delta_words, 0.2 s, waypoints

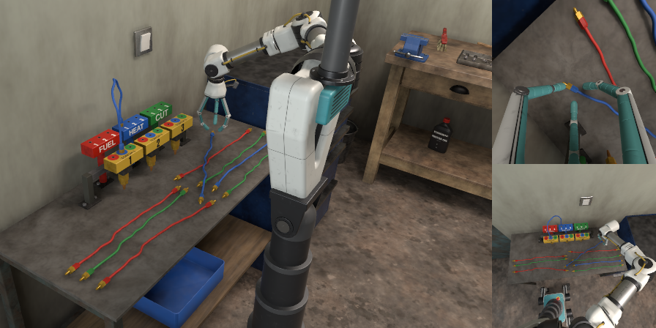R -54 882 1672, 0 99 11, -7 11 -99, 41, tips 0 -27 199, 23 14 199, -23 13 199. Base. Camera 929, 4 53 85, 100 -8 0

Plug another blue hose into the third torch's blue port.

R left 4 down 6 away 4 tipaway 1 ccw 3 close 1t500500500i500500500m500500500 B500500500
